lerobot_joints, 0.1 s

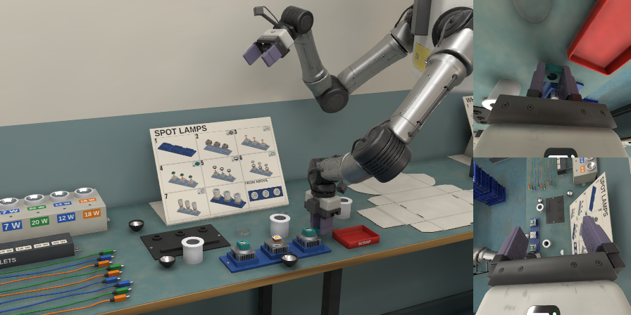R joints 45 4 -31 114 28 -94 19, 555 7 493, 63 50 -60, 56 -82 -10, 94. L joints 42 36 -93 99 44 -68 -64, 356 151 35, 0 0 -100, -67 74 0, 26. Torso joints 533. Base. Camera 478 1697 746, 8 -95 -31, -100 -8 1
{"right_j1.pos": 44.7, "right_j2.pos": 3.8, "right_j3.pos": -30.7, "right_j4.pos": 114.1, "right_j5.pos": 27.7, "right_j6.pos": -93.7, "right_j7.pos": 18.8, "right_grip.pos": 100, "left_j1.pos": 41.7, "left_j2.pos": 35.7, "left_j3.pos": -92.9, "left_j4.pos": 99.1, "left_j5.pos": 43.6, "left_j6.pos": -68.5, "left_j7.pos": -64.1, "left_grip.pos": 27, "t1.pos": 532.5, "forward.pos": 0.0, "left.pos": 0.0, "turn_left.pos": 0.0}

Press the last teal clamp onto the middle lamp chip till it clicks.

{"right_j1.pos": 44.7, "right_j2.pos": 3.7, "right_j3.pos": -30.7, "right_j4.pos": 114.0, "right_j5.pos": 27.6, "right_j6.pos": -93.7, "right_j7.pos": 18.8, "right_grip.pos": 100, "left_j1.pos": 45.1, "left_j2.pos": 39.1, "left_j3.pos": -91.5, "left_j4.pos": 104.2, "left_j5.pos": 47.1, "left_j6.pos": -71.7, "left_j7.pos": -65.6, "left_grip.pos": 17, "t1.pos": 532.5, "forward.pos": -0.1, "left.pos": 0.0, "turn_left.pos": 0.0}
